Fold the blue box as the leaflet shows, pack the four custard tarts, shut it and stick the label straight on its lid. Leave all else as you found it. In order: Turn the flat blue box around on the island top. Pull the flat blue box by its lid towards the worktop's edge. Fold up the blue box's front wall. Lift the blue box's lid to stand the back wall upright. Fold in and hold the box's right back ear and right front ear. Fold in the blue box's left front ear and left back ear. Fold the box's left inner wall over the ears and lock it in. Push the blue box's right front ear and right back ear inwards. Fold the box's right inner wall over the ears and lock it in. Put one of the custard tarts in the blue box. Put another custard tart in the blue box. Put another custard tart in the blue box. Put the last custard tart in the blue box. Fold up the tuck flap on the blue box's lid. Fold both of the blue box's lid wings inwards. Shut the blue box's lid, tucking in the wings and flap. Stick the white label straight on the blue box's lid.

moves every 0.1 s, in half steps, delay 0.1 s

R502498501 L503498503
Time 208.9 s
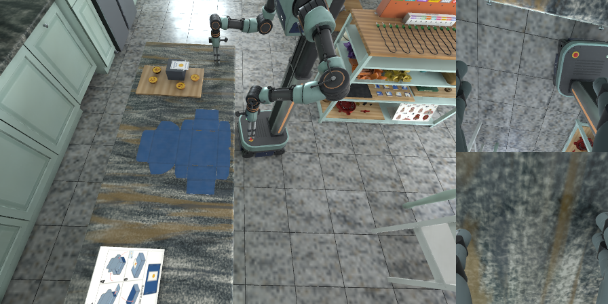C563 R488752573500600500512500401126t500425646i512574647m488574647e567699583 L538734408500600500488500599126t500575645i512426647m488426647e604636388

Rt500498499i500503499m500503499
Rt500490494i500510495m500510495
Rt500481487i500520488m500520488 L502496501
Rt500476482i500524484m500524484
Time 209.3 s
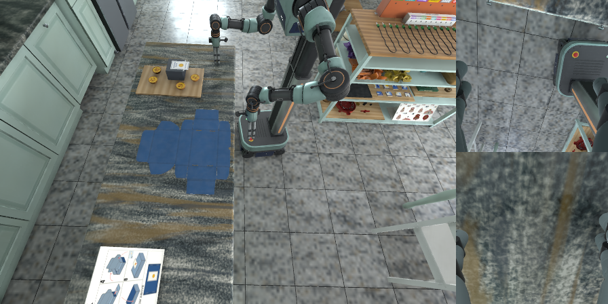C563 R488752573500600500512500401126t500420643i512579644m488579644e567699583 L538734408500600500488500599126t500575645i512426647m488426647e604636388

Rt500481485i500520486m500520486
hold
hold
hold
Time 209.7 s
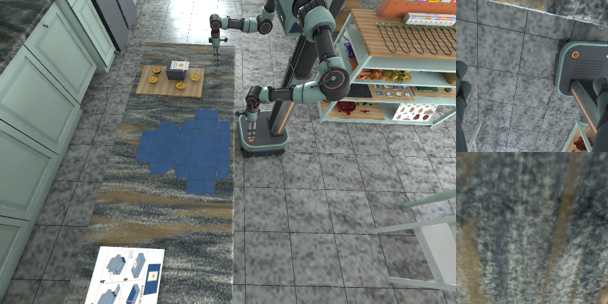C563 R488752573500600500512500401126t500399626i512601630m488601630e567699583 L538734408500600500488500599126t500575645i512426647m488426647e604636388

R502492501t500501500i500499500m500499500
R500456503t500509508i500489506m500489506
R499418502500504500500t500512510i500487508m500487508
R491420498500516500500t500512510i500489507m500489507
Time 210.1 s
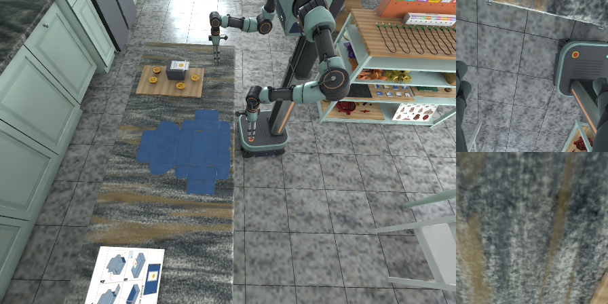C563 R488746573500600500511500401126t500402629i512595633m488595633e566699583 L538734408500600500488500599126t500575645i512426647m488426647e604636388

R484444494500528500500t500506505i500495504m500495504
R477472493498536499500i500499501m500499501
R474490493498538499500t500509505i500493504m500493504
R474498493500538500500t500502501i500498501m500498501
